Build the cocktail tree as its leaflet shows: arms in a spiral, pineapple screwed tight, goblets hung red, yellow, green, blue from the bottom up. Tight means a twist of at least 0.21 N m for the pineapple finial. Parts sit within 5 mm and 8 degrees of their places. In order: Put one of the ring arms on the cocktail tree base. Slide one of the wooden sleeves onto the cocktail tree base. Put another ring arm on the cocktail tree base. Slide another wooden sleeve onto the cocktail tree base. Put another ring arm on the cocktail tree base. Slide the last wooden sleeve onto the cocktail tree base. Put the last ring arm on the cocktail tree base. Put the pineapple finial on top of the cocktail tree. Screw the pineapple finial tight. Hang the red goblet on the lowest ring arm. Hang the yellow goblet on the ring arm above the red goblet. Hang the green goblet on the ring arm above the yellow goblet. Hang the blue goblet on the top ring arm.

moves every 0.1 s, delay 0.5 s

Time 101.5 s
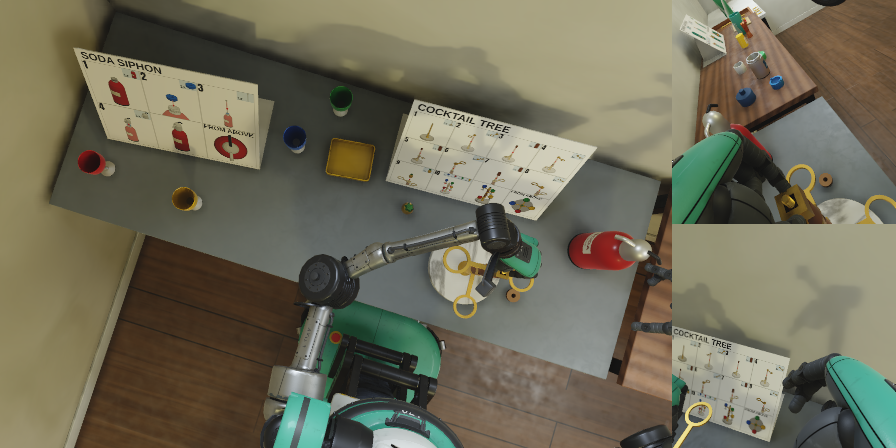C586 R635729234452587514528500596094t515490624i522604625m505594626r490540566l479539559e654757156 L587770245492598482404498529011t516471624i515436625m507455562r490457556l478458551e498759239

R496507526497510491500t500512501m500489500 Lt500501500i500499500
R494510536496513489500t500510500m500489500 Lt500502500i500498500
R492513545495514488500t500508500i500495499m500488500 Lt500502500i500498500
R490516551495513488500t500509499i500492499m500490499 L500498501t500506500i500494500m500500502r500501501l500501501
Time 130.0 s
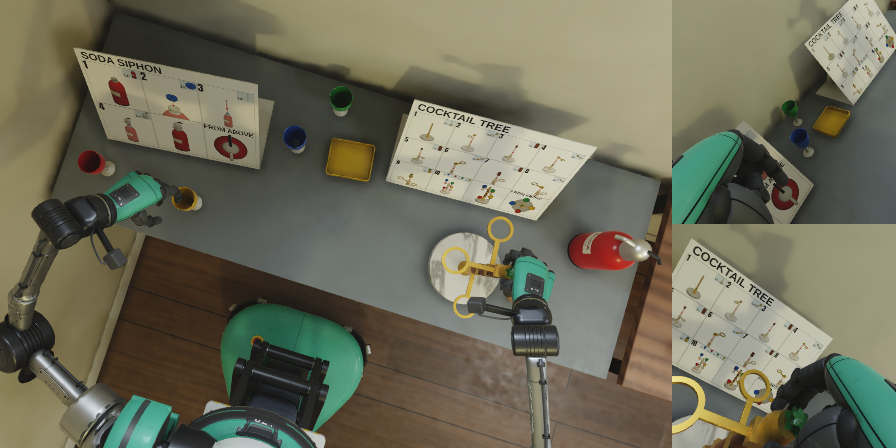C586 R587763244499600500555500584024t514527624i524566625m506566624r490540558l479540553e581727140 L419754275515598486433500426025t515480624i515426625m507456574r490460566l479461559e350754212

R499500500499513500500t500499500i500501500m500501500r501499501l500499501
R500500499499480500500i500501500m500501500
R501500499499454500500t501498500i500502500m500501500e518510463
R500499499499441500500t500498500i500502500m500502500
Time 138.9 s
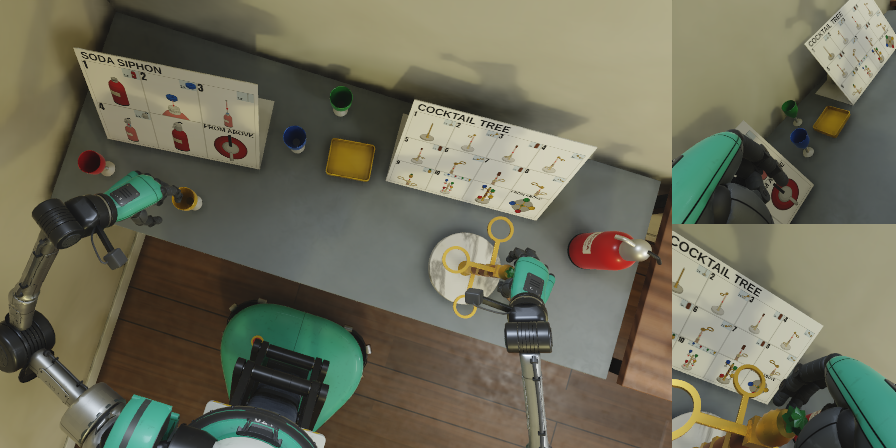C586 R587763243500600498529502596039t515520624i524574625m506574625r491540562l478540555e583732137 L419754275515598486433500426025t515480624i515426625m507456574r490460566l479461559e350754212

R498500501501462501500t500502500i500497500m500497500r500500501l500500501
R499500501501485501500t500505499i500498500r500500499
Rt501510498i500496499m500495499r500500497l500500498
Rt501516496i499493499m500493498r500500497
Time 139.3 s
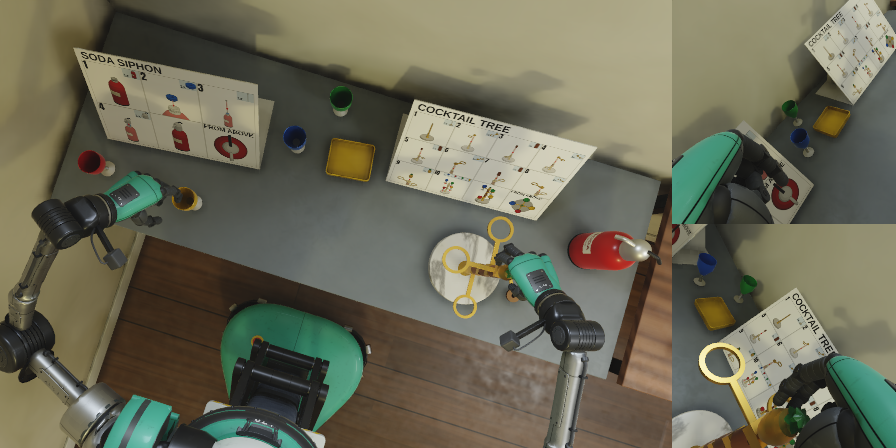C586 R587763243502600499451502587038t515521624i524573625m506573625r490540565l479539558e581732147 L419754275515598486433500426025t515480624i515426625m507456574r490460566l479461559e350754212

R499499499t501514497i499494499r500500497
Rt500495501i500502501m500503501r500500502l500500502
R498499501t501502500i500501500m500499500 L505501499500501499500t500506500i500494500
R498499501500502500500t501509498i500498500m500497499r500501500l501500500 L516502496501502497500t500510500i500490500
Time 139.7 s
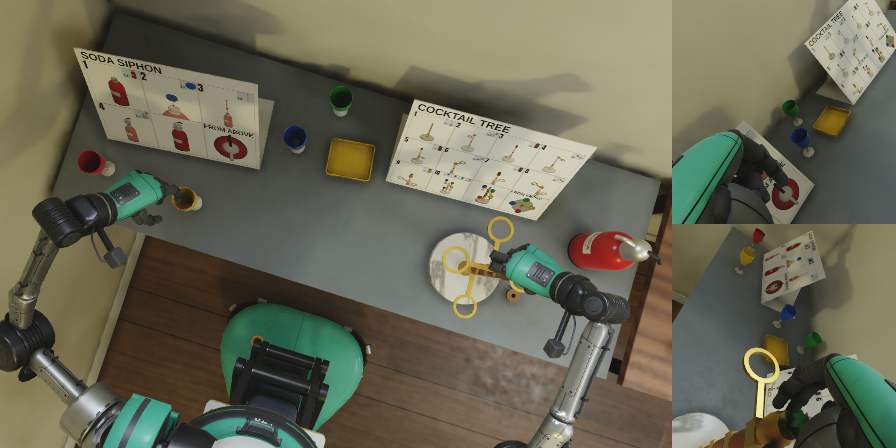C586 R587763244500600501418500557031t515524624i524571625m506570625r490540566l479539559e579732157 L419754275515598486433500426025t515480624i515426625m507456574r490460566l479461559e350754212

R499500501500515500500t502517496i500494499m500493498r500500497l501500497 L531503493502504496500
R500500501500538500500r500500497l501500497e511500465 L544504490504506494500t500506500
R500500501500553500500t502517496i500495499m500494499r500500497l500500498 L550505488504507493500
R499499500501558500500i499494499r500500497l500500498 L550505487505507493500
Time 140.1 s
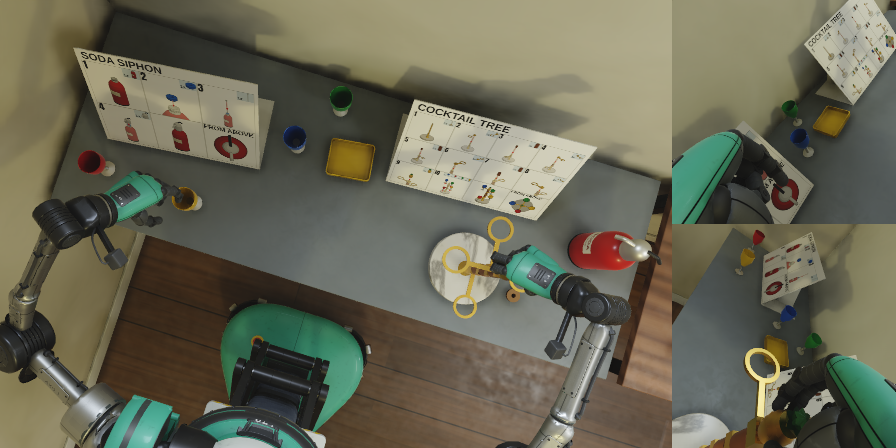C586 R587763243500600501418500558027t515526624i523568625m506569624r490540564l479539558e579732156 L419754275515598486433500426025t515480624i515426625m507456574r490460566l479461559e350755212

R499500501501557500500m500493498l500500498 L549505489505506493500
R499500502501556501500r500500497l500501498e500494482 L550505490505506492500
R499500501500556501500i499494498r500501497l500501498 L550505489505506492500
R499500501500557501500 L551506489505506492500
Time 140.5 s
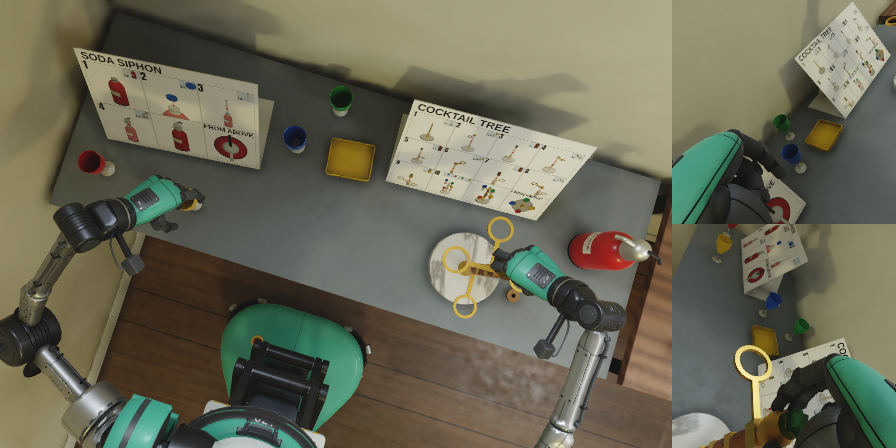C586 R587763244501600499443501582024t515527624i524567625m506566624r490540562l479540556e582732145 L434755272520597489428507431039t515490624i515416625m507456574r490460566l479461559e354758216

R499500501500559500500l500501498 L551506489505506492500
R500500500500560500500r499501499 L553506488506506492500
R500500500499561500500e483473542 L553505487507506492500e527511512
R500500500499562500500 L554506487507506492500e529511511
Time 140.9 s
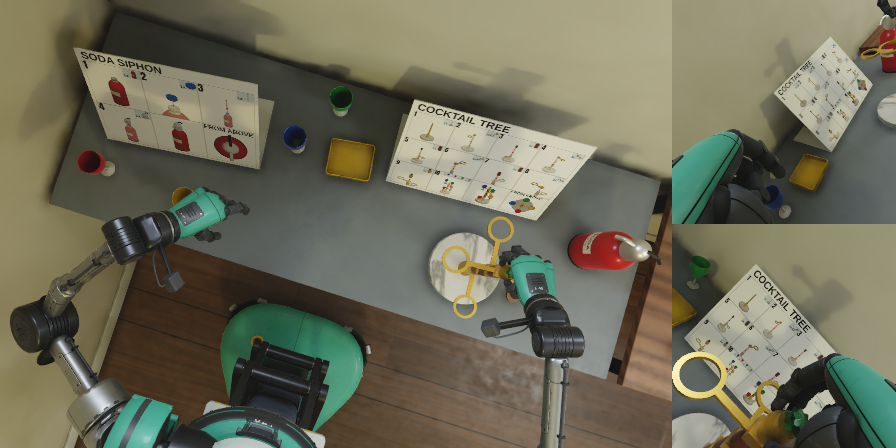C586 R587763243500600500519500598024t514527624i524566625m506567624r490540559l479540554e582731137 L455757267529595493423519439040t515491624i515416625m507456574r490460566l479461559e362763222

R500500500499559500500t502512497i499495499m500494498r500501499 L554505488507506492500
R499500500499537500500t501504499i500498499m500498499r501500500 L555507488508506492500
R499500499498510500500t500499500i500501500m500501500 L555506487508505492500
R500500499498477500500t500498500i500501500m500501500r500499500 L555506486508505491500
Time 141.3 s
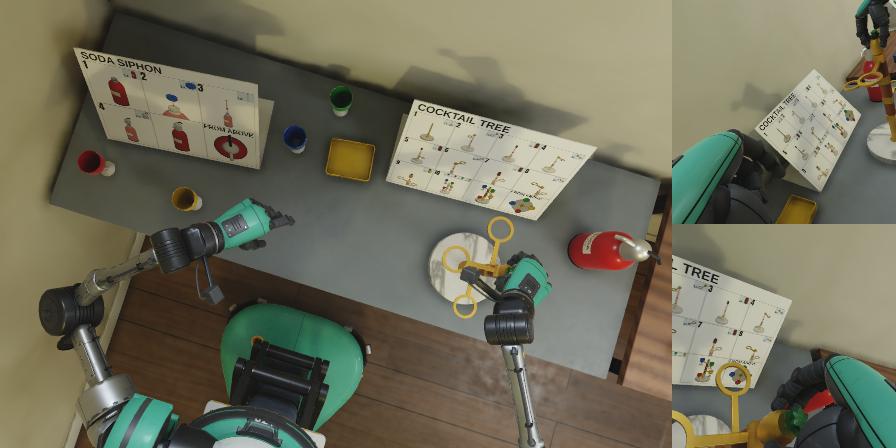C586 R587763244499600501586500552024t514528624i524567625m506567625r490541557l478541552e579723148 L477760262538592497421532448040t515491624i515416625m507456574r490460566l479461559e373769228

R500499499499453500500t500498500i500502500m500501500e518510462 L555506486508505491500
R500499499500441500500t500498500i500502500m500502500 L555506487509505492500
R500499499500439500500t500493500i500506500m500505500r500500502l500499501 L554506487509504492500
R500500499500439500500i500504500m500506500r500500504e515525462 L553507489509503492500
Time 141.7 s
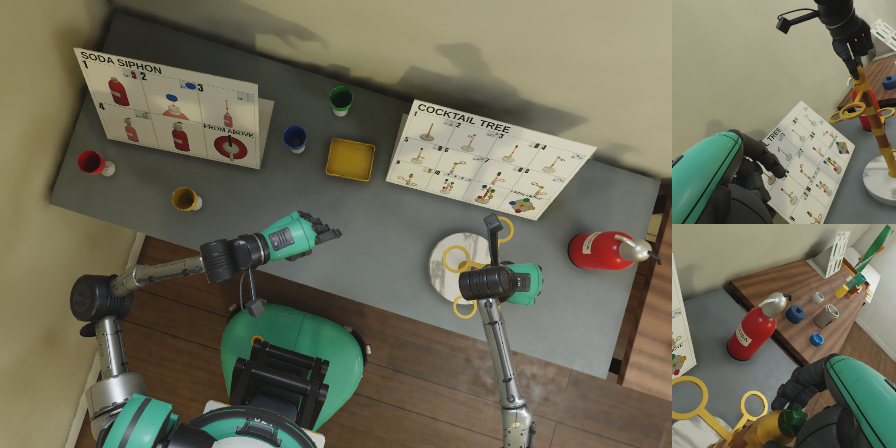C586 R587763244500600501599500490025t514527624i524567625m506568625r490542556l478541551e572718160 L500762257548588503420545459040t515491624i515416625m507456574r490460566l479461559e387773232

R500500500500441500500t501495500m500504500r500499503l501498505 L552509490508503492500
R500499500501443500500i500501500r500499506l500500504 L550512493507503493500
R501500500501445500500l500499503 L547515495506502494500
R501500500500445500500r500500504l500500502 L539515498505501496500
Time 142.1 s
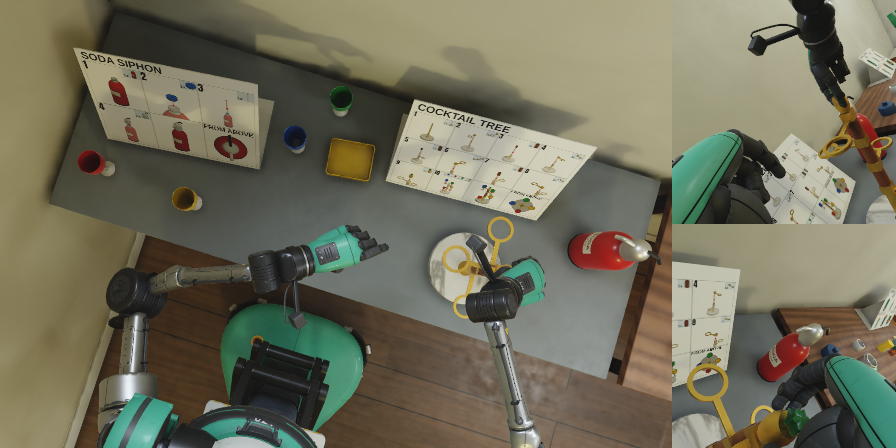C586 R587763244500600499585501552030t514525624i524570625m506570625r490541556l478541551e580725144 L523764252558581508424558471040t515491624i515416625m507456574r490460566l479461559e404778232

R501500500500445500500r500500502 L530515500503501497500
R500500500500443501500t500504500i500497500m500496500r500500502l501500503 L520512503
R499500500500441501500 L509507503
R497499500501450501500
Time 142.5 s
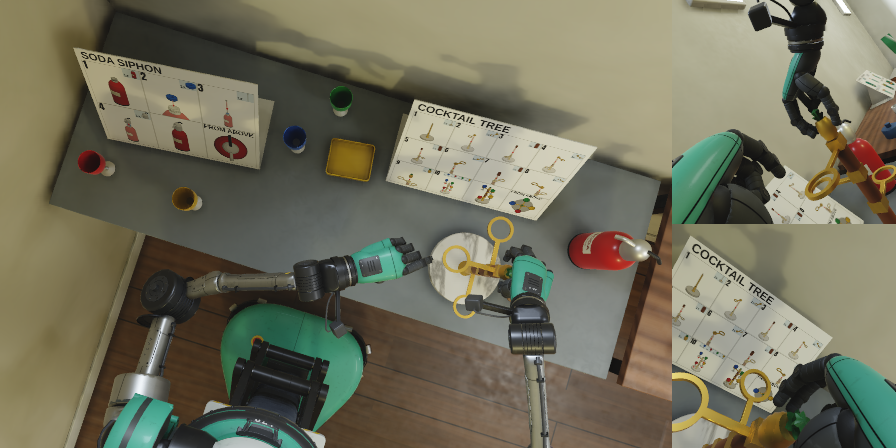C586 R586763244501600499519501598040t515519624i524573625m506575625r490540562l478540556e583732137 L544767248566574513429568481040t515491624i515416625m507456574r490460566l479461559e420781229

R497499500500472501500t500504499
Rt500500501
R499500499t500503499m500499500 L500499499501500500500
R499500499500500500500t500509498i499497500m500496499r500501498l500500498
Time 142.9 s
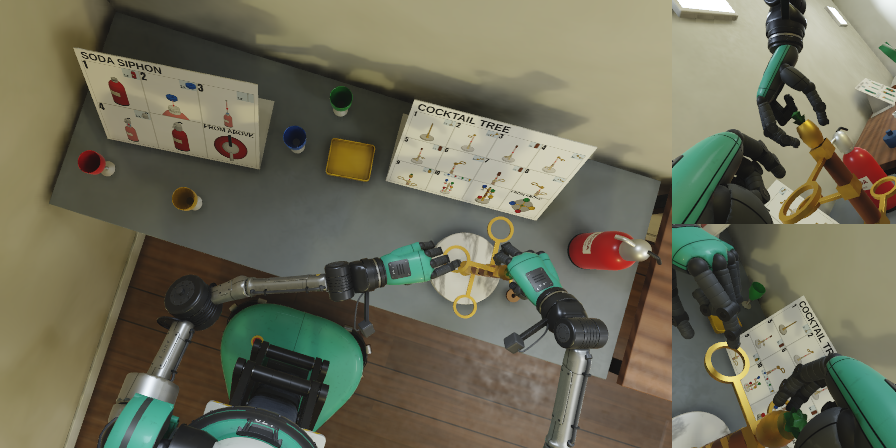C586 R587763244501600500443501582037t515521624i524572625m506573625r490540565l479539558e581733150 L556773248569571514431571485040t515491624i515416625m507456574r490460566l479461559e427782227

Rt501516496i499494499m500493498r500500497
Ri499494499l501500497
Rt500498501i501502501m500503502r500500502l500500502
Rt500496501i501504501m500504502r500500502l500500502
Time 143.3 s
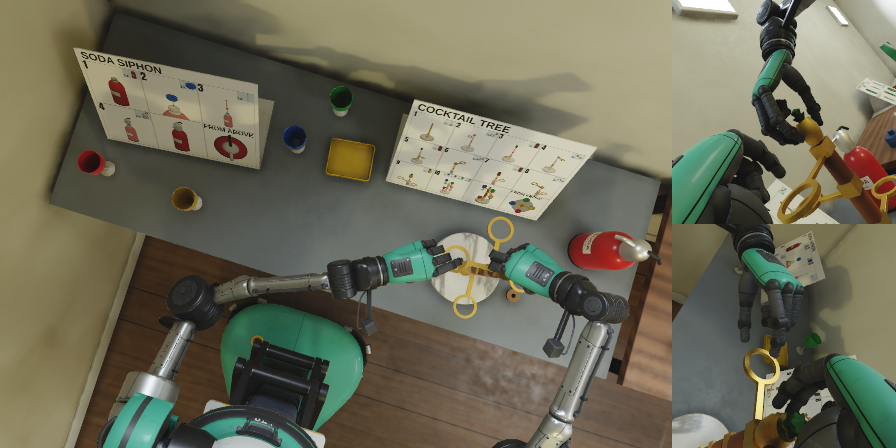C586 R586763244501600501418500558033t515522624i524571625m506571625r490540566l479539559e579733157 L556773248569571514431571485040t515491624i515416625m507456574r490460566l479461559e427782227

Rt500496501i501504501m500504502 L497499501
Rm500502500r500500501l500500501
Ri499500500m500500499
Ri500499500
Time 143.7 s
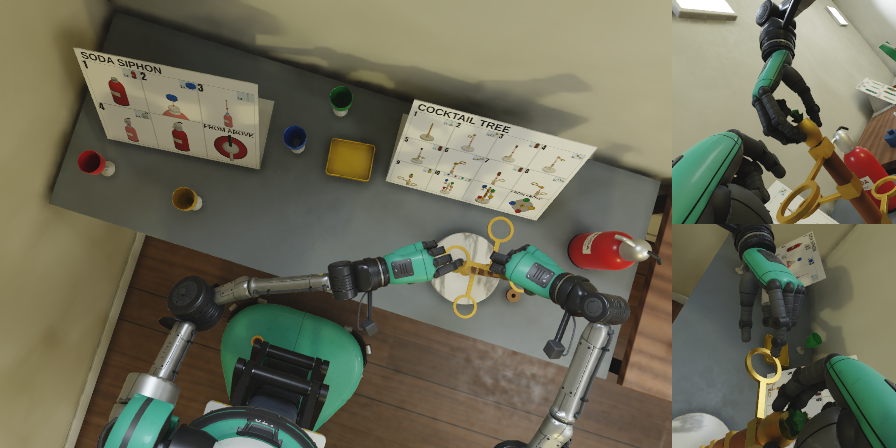C586 R587763243501600501418500558025t515526623i523567624m506567624r490540563l479540557e579733156 L556773248569571515431571485040t515491624i515416625m507456574r490460566l479461559e427782227

Rm500499500
Rt500503500i500498500m500498500
R501500500500501500500t500506500i500495500m500496500 L500504500
R502500499500505500500t500503500m500495500 L500510499
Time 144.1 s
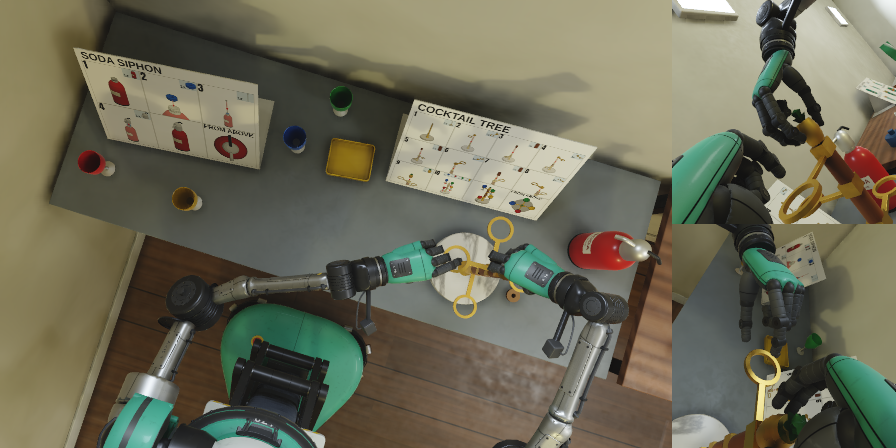C586 R586763244501600501418500558034t515521625i524571625m506571625r490540566l479539559e579733157 L556773248569571515431571485040t515491624i515416625m507456574r490460566l479461559e426782227

R502500499500524500500t500505499i500499500m500499500 L501518498
R502500500500545500500t501509498i499498499m500498499r500500497l500500498e511500456 L501521497
R501499499500556500500t502516496i499495498m500496498 L500518494
R500498499501557501500i499492497m500494497l501500497 L498511492500499500500
R499498500502557501500t502515496i499489497m500492497r500500497 L498506493
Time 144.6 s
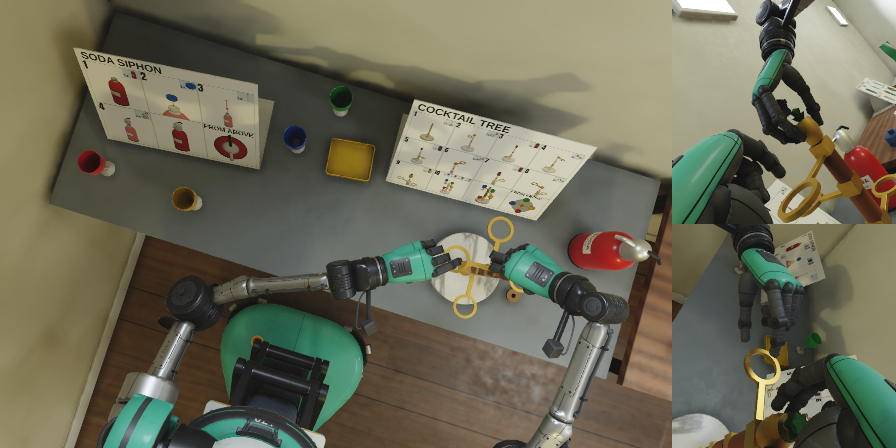C586 R587763244501600501420500560028t515524625i524567626m506567625r490540566l479539560e579733156 L556775248569571515431571485040t515491624i515416625m507456574r490460566l479461559e426783227

R499498500501556500500l501501498 L498502494
R499498500501557500500r500500497l501500498e498491500 L498499495
R499498500501560500500t503514496r500500497l500500498
R499498500501562500500l500500498e491477526
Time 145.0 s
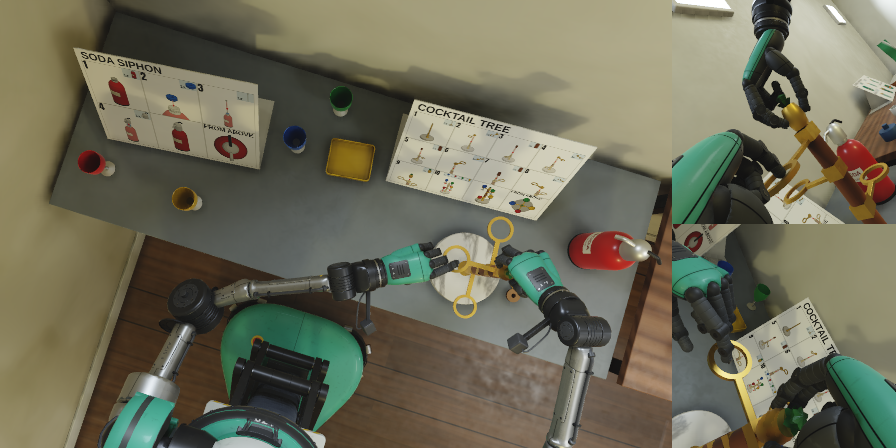C586 R587764243501600499478501597024t514528624i524568625m506567625r490540563l479539557e583733140 L556782246569571515431571485040t515491624i515416625m507456574r490460566l479461559e426787224

R500498501500562500500r500500497l500500498 L500500500
R500498501499562500500
R500498500499562500500t504515496m499494498r499501498l500501498e477479551
R500498500499549499500
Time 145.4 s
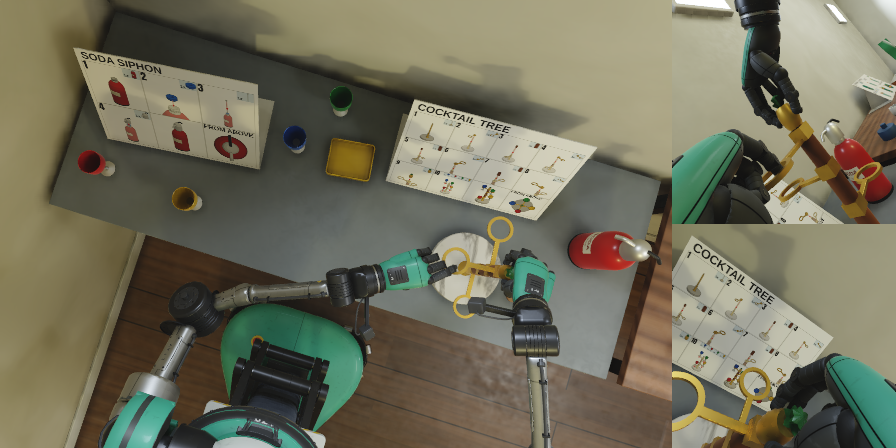C586 R587764243499600500556501583023t514528624i524567625m507566624r491540560l479540555e582731139 L555782244569571516431571484040t515491624i515416625m507456574r490460566l479461559e425789223

R500498500499526499500
Rt504516496r500502499l500501499
hold
hold
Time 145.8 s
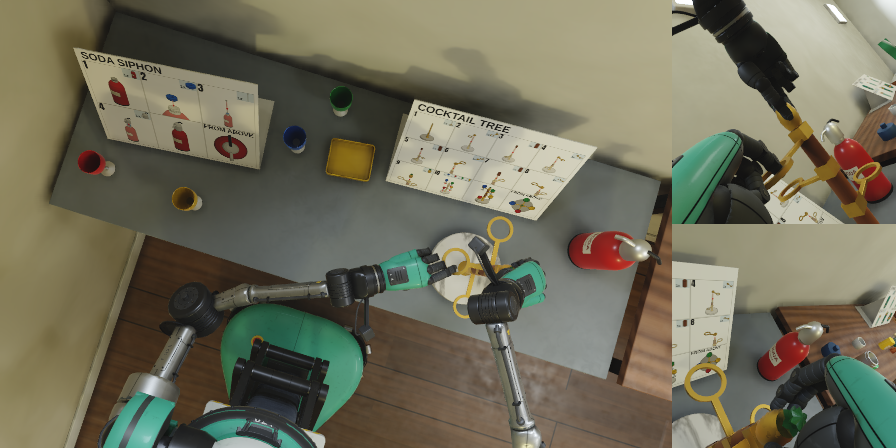C586 R587764243499600501599501510024t514527624i524566625m506565624r491540558l479540553e576722155 L555782244569571516431571484040t515491624i515416625m507456574r490460566l479461559e425789223

hold
hold
L501500499
hold
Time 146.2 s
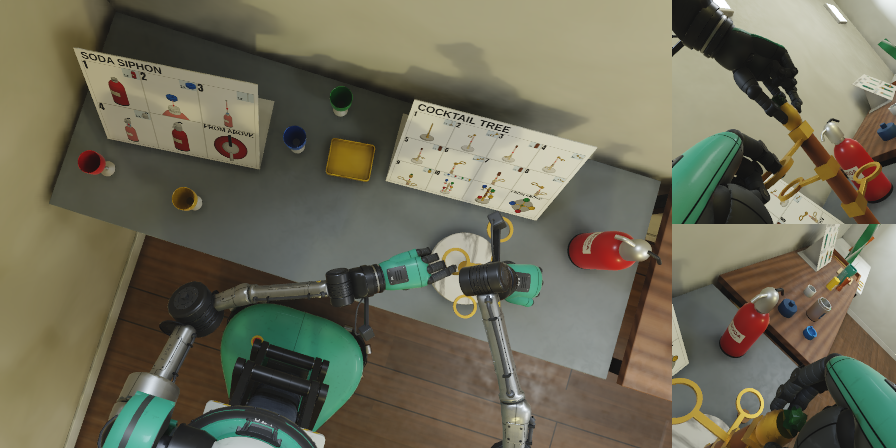C586 R587764243500600500599500487023t514527624i524566625m506565624r490542556l478542551e573720161 L555782244569571515431571484040t515491624i515416625m507456574r490460566l479461559e425789223

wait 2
R500498500500499500500t502508498i499496499m500497499
R500498500500494500500t500499500i500499500m500499500
R501498500500474500500i500501500m500501500
R501499499500453499500t500499500i500502500m500502500e519512460
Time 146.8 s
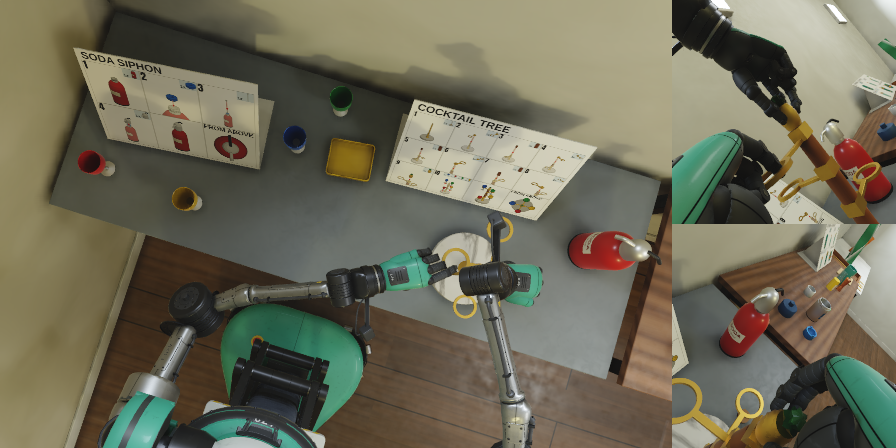C586 R587764243500600500599500487023t514527624i524566625m506565624r490542556l478542551e573720161 L556783244569571516431571484040t515491624i515416625m507456574r490460566l479461559e426789223

R500499498500441499500t500499500i500503500m500503500
R500500498500438500500t499498500i500503500m500503500e517521455
R500500500500439500500t500495500i500506500m500506500r500500503l500498502
R500500501501441500500r500499504l501497503
R500500500501442500500m501504501r500497505l500498505
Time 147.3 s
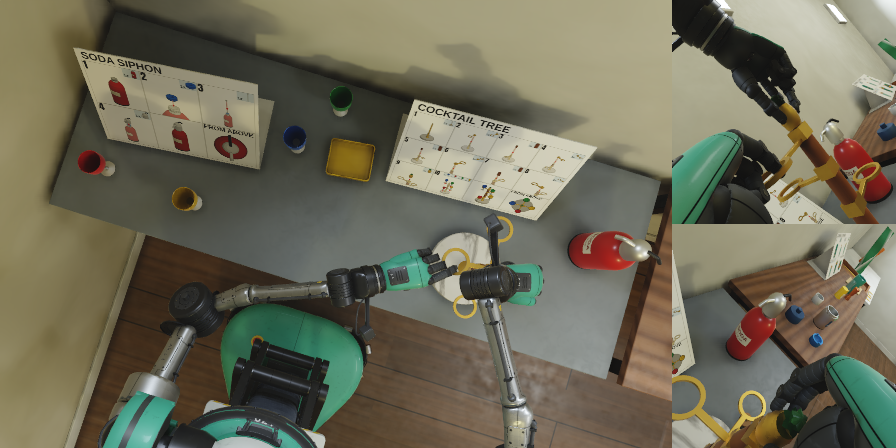C586 R587763244500600500599500512027t515524624i524566625m505566624r490542556l478542551e577722153 L556783244569571515431571484040t515491624i515416625m507456574r490460566l479461559e426789223

R501500500501443500500m501502501r500499505
R501500500500444501500r500499505l500500502
R500500500500444501500m500501500r500501503l501500502e497497522
R499501500500442501500t500502500m500499500r500500503l501500503
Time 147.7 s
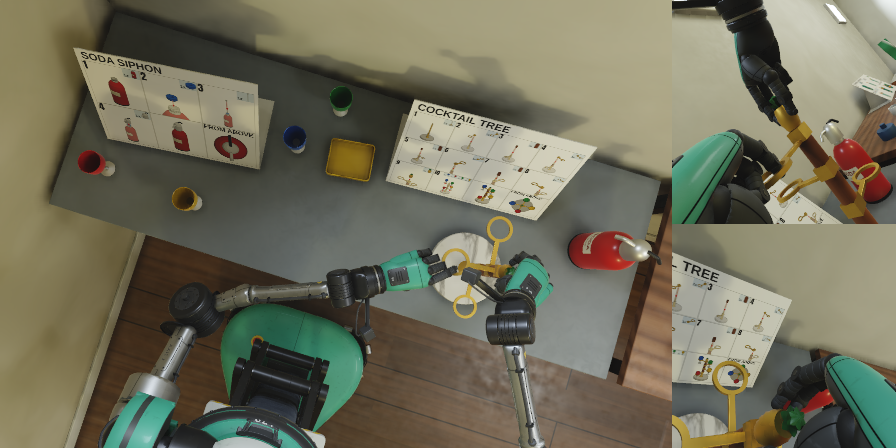C586 R587763243500600499556500583035t514521624i524572625m505571624r490542558l478541552e583731138 L556782244569571515431571485040t515491624i515416625m507456574r490460566l479461559e426789223

R498500501500440500500t501507499i499498500m500497499r500500501
R497500501500451501500t500502500m500498500r500500501l500500502
R497500501500474502500t500503500
Rt500507499i500496500m500496500r500500499l500500499
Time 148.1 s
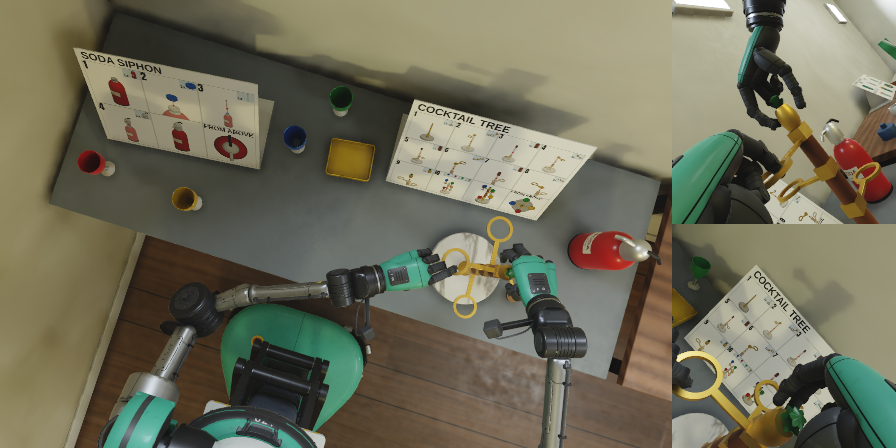C586 R587763243500600499479501598039t515519624i524574625m506574625r490540564l478539556e583733141 L556782244569571516431571485040t515491624i515416625m507456574r490460566l479461559e426789223

Rt500499500i501500500m500499500r500500501l500500501
R499499498500500500500t500506499i500497500m500496499r500500499l500500499
Rt500497500i500500501m500501500r500500501l500500501
Ri500499500
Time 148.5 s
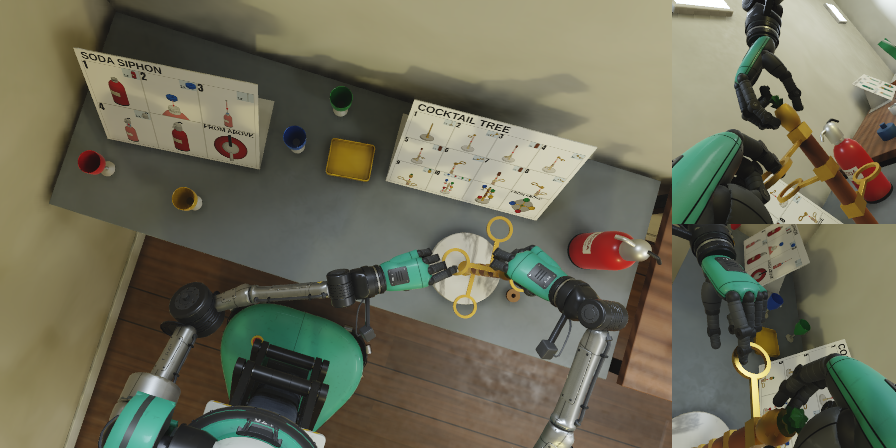C586 R587763244500600501419500559034t515523624i523572625m506572625r490540566l479539559e579732157 L556783244569571515431571484040t515491624i515416625m507456574r490460566l479461559e426789223

R499500501500501500500t500498501i500496500m500496501
R499500500500502500500t500504500i500497499m500498500
R500500500500515500500t501511498i499495499m500496499r500500497l501500498
R501500500499538500500t500501500i500499500m500499500r499500500l501500500e511500464
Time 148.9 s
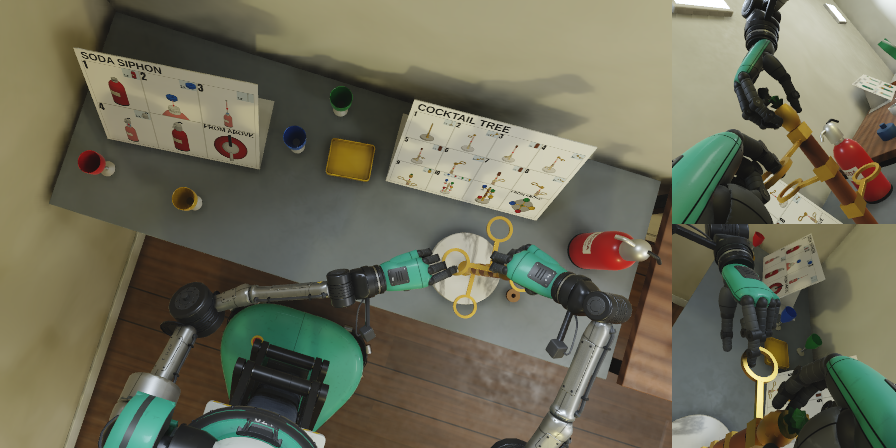C586 R587763243499600501418499557029t515526624i524570625m506569625r490540566l478539559e579733157 L556782244569571516431571485040t515491624i515416625m507456574r490460566l479461559e426789223

R501500500499554500500t501506499i500497500m500496499r500500499l500500499
R500499499501557500500t502511497i499493498m500493498r500500498l500501498
R500499500501556500500t503516496i499491498m499491497l501500497e504501469
R499499500500556500500r500500497l501501497
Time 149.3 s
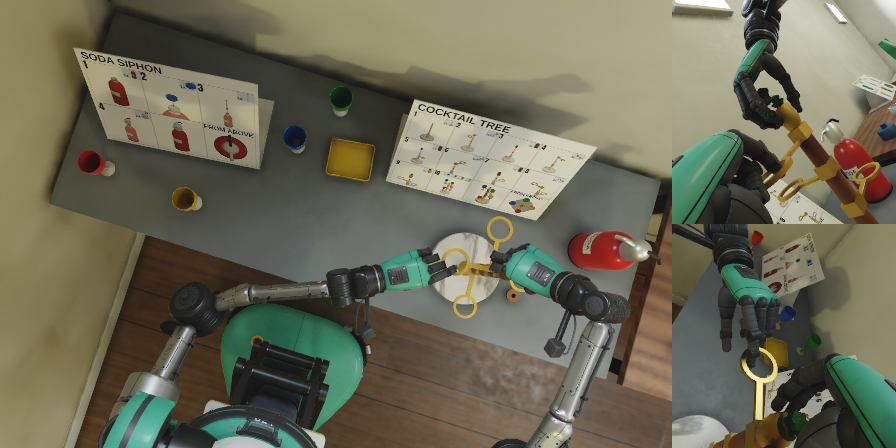C586 R587763244500600500420499560028t515524624i524567625m506567625r490540566l478539560e580733155 L556783244569571515431571484040t515491624i515416625m507456574r490460566l479461559e426789223

R499499500500557500500t503515496i499491498m499491497r500500497l501501498
R499499500500558500500l500500498e496486507
R499499500500559499500t503516496r500500497l500500498
R499499500499560499500l500500498
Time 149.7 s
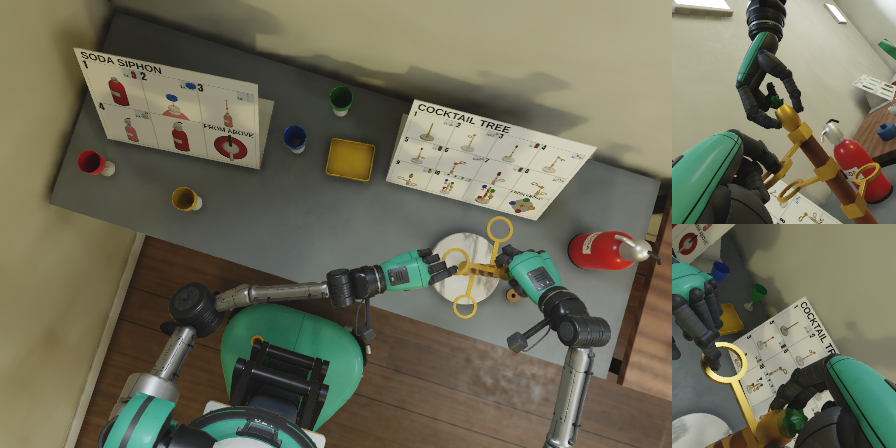C586 R587764244500600499480501598025t514527624i524567625m507567625r490540564l479540558e583733139 L556782244569571515431571485040t515491624i515416625m507456574r490460566l479461559e425789223

R499499500499561499500r500501497l500501498e484475541
R499499500499562499500
R499499500499558499500t502512497i499493498m500494498l500500499e476481548
R499499500499537499500t501504499i500498499m500498499r500499501
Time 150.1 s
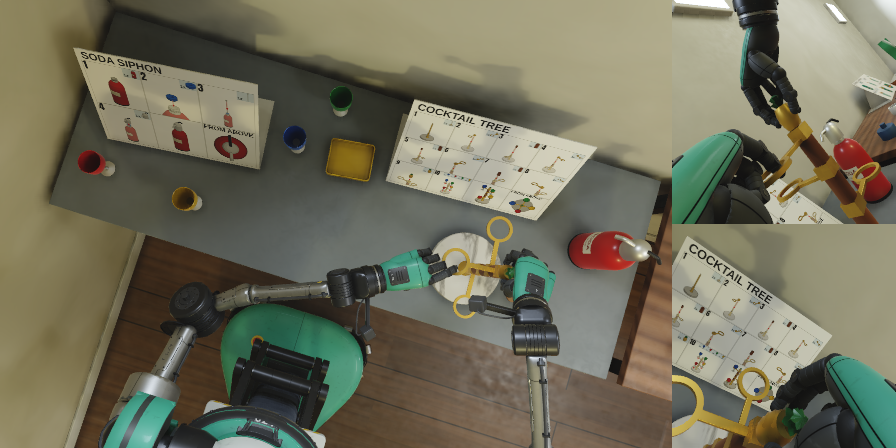C586 R587764243498600500557501582024t514527624i524566625m506566625r490540561l479540555e582729140 L556783244569571515431571484040t515491624i515416625m507456574r490460566l479461559e426789223

R499499500499510500500t500499500i500501500m500501500l500499501
R500499500499477500500i500501500m500501500
R500499500500453500500t501498500i500502500m500502500e518510462
R500499499500441500500t500498500i500502500m500502500
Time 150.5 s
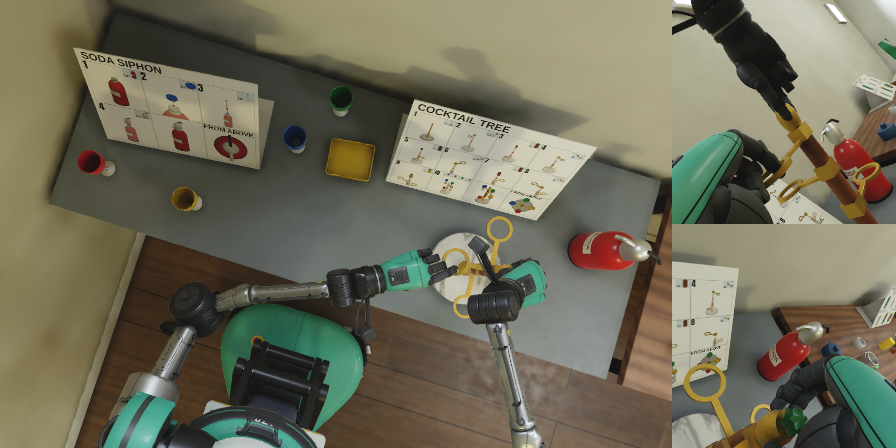C586 R587764243499600501599501510024t514527624i524566625m506565625r490541558l479541553e574720157 L556782244569571516431571485040t515491624i515416625m507456574r490460566l479461559e426789223

R500499499500438500500t500494500i500506500m500506500r500500501l500500501
R501500500501439500500i500506500m500506500r500500502l501500503
R501500500501441500500t501496500l501500504e509520472
R501500500501442500500m501502500r500501504
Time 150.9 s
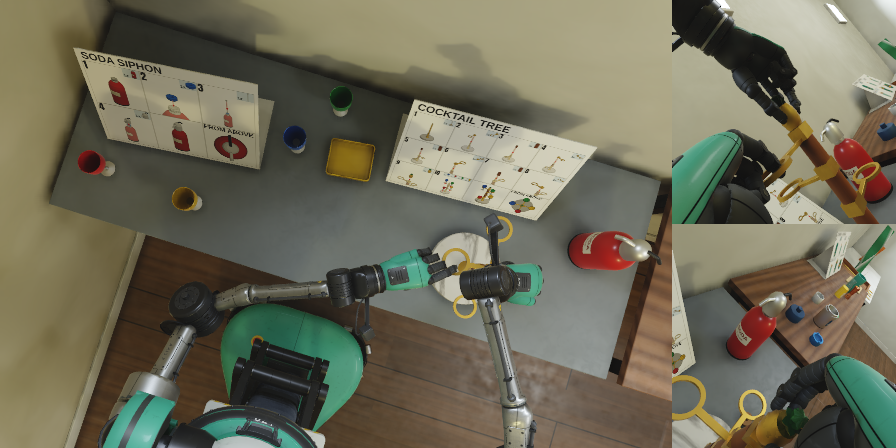C586 R587764244499600500599501512027t514525624i524568625m506567625r490540559l478540553e576721153 L556783244569571515431571484040t515491624i515416625m507456574r490460566l479461559e426789223

R501499500501443500500l500499503
R501500500501444500500r500501503l500500502
R500500500501444500500r500500502l500500502
R500500500500443501500t500501500i500499500m500499500r500499502l500500501e494497536
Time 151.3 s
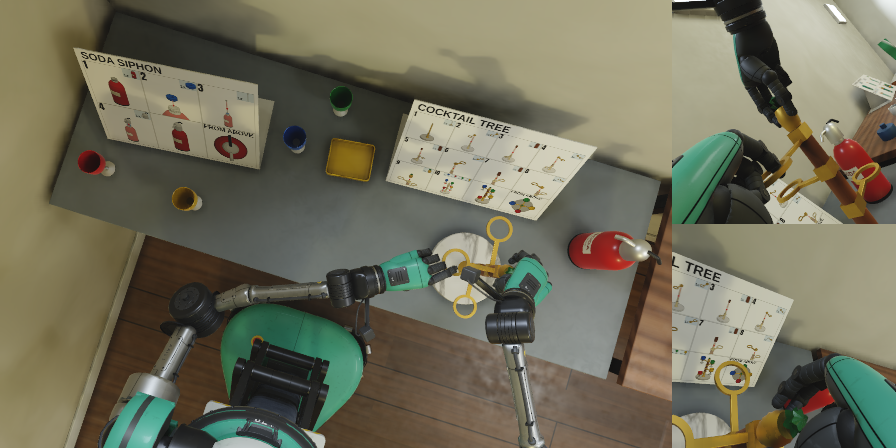C586 R587764244499600499556501583038t514520624i524573625m506573625r490540560l479540555e582730138 L556782244569571515431571485040t515491624i515416625m507456574r490460566l479461559e426789223

R499500500500440501500t500505500i499497500m500497500
R497499501501451501500t500502500i500498500
R497500501501474501500t500502500i500499500m500499500
Rt501507499i500496499m500496499r499501499l500500499
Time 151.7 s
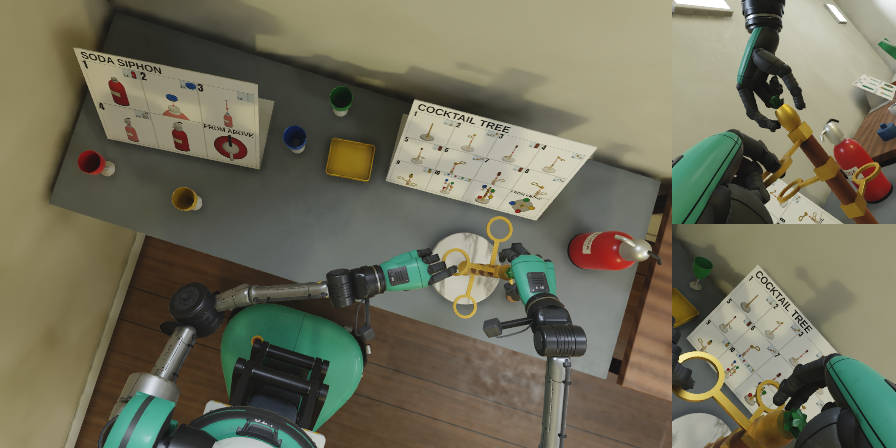C586 R587763244500600499479501598040t515519624i524574625m507574625r491541564l479539559e583733141 L556782244569571516431571485040t515491624i515416625m507456574r490460566l479461559e426789223

Rt500501500i500499500m500499500r499500500l501500500
Rt500507499i499496500m500496499r500500499l500500499
Rt501512497i499495499m499495498r500500497l500500497
Rt501511498m500494498l501500497
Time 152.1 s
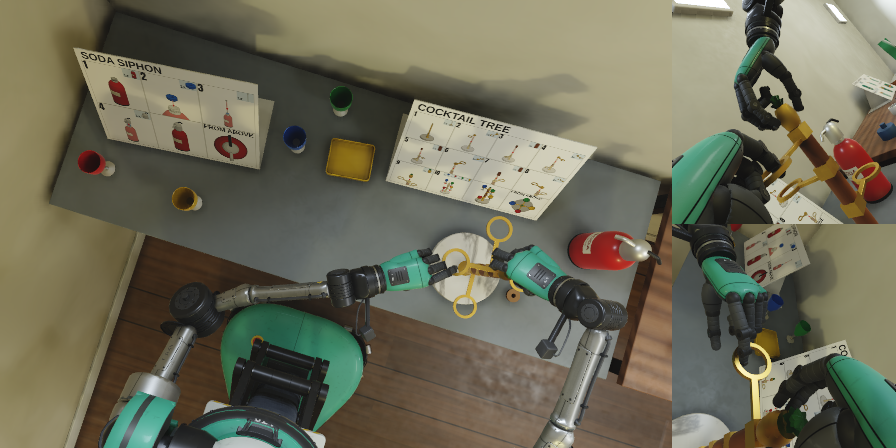C586 R587763244500600501419499559035t515522624i524572625m507572625r491540566l479539559e579732157 L556783244569571515431571484040t515491624i515416625m507456574r490460566l479461559e426789223

R499500500500501500500t501513497i500495499m500495499r500500497
R498500500500506500500t501513497i500496499m500495499r500500497l501501498 L499499501
R499500500499526500500t501515496i500495499m500494498l500500498e508498473 L499498500
R500500501499547500500i499495499m499493498r500500497l500500498
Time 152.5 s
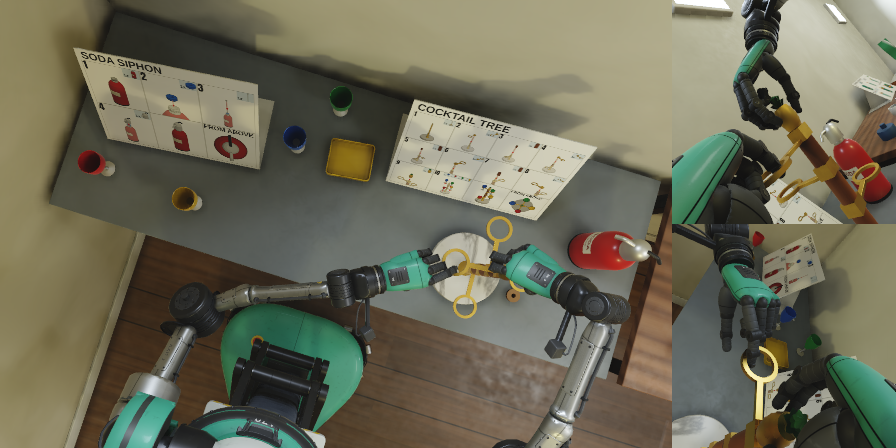C586 R587763243499600501418499557029t515525624i523570625m507569625r490540565l479539559e579732157 L556782244569571516431571485040t515491624i515416625m507456574r490460566l479461559e426789223

R500500500500557500500r500501497l500500498
R500500500501557500500i499495499l500501498 L500500500
R500500501500556501500r500501498l500501498e502498476
R500500501500556501500i500494499r500501498
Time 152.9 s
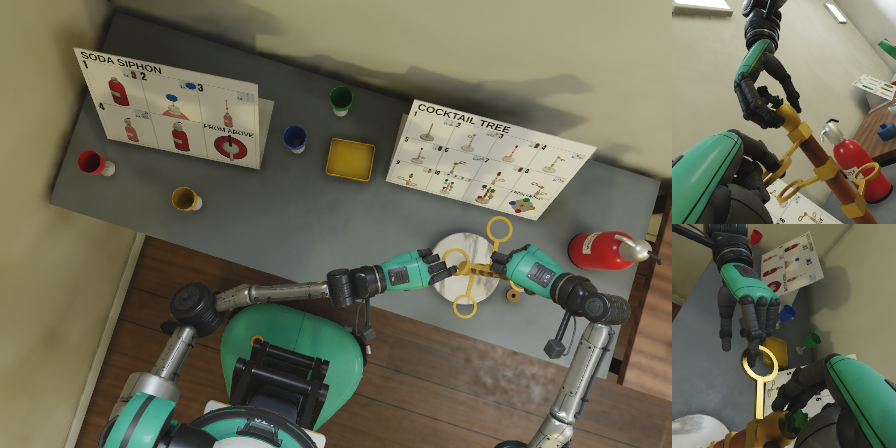C586 R587764243500600500422500563025t515526624i523566624m506567624r490540561l479540555e580732152 L556782244569571515431571484040t515491624i515416625m507456574r490460566l479461559e426789223

R500500500500557501500
R500500500500559500500r499501499l500501499
R500500500499560500500e491478524
R500500499499561500500
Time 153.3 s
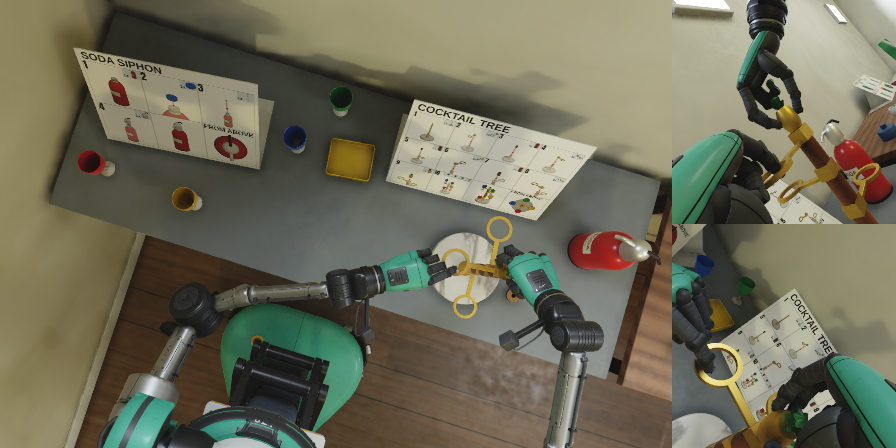C586 R587764243500600499489501599024t515527623i523566625m506567624r490541558l479540553e583733138 L555782244569571516431571484040t515491624i515416625m507456574r490460566l479461559e425789223

R500500499499562500500m500492498r500502499e481474544
R500500499499562500500
R499500499499548500500t501507499i499497499m500496499r500501500
R499500499499524500500t499500500i500501500m499500500r500499500
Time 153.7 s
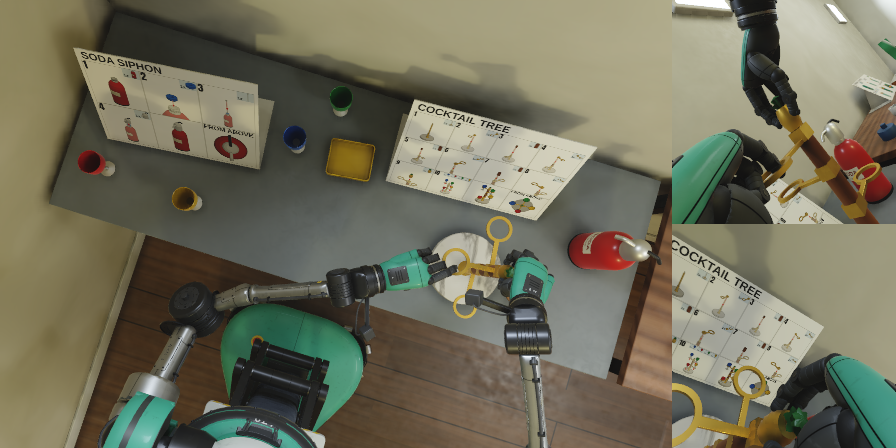C586 R587764244499600500565501576024t515527623i524566625m506567624r490542556l478541551e581727142 L556782244569571516431571484040t515491624i515416625m507456574r490460566l479461559e426789223

R500500498499493500500t500499500m500501500e501498494
R500500498500463500500t500498500i500502500m500502500r500499500
R500500498500445500500t500498500i500502500m500502500
R500499499500438500500t500498500i500502500m500503500e521522453
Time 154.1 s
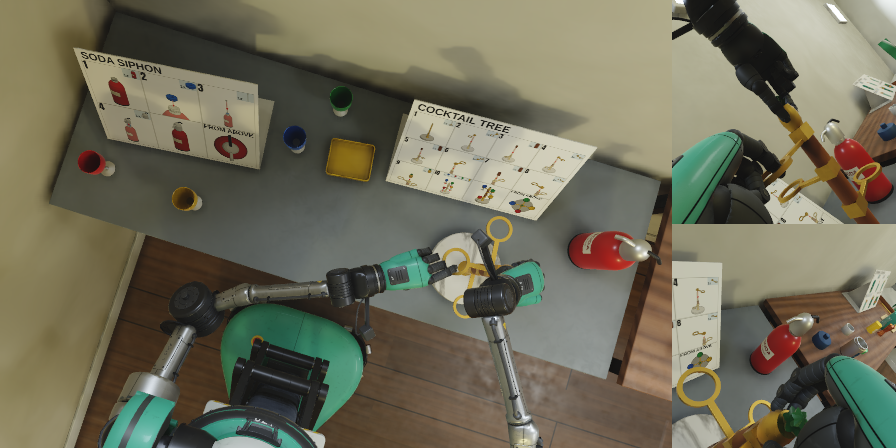C586 R587764244499600501600501500024t516527623i524566625m506567625r490543556l478541551e574720159 L555782244569571515431571484040t515491624i515416625m507456574r490460566l479461559e426789223

R500499500501438500500t500497500i500504500m500504500
R500498501501439500500i500503500
R500499501501441500500t500498500i500503500r500499502l500499501
R500499501502443500500t500498500m500501500l500499504
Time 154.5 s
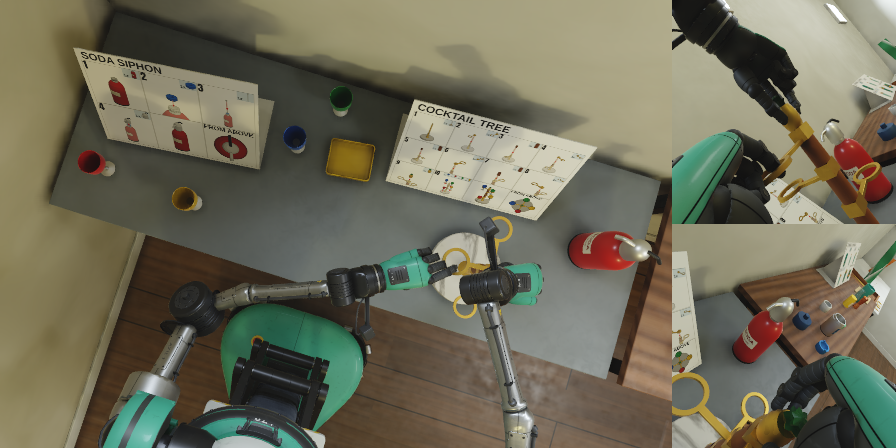C586 R587764243499600500598501521028t516525624i524569625m506569625r490542556l478541551e578722150 L555782244569571515431571484040t515491624i515416625m507456574r490460566l479461559e426789223

R501499500502445500500t500497500m500501500r500499506l500499503e501505499
R501498500502445500500i500501500r500499504l501499505
R501497501502443500500t500501500i500498500m501498500r500499507l501499506e497502527 L500499500
R499499501501441500500i500499500m501499500r500500505l501499505
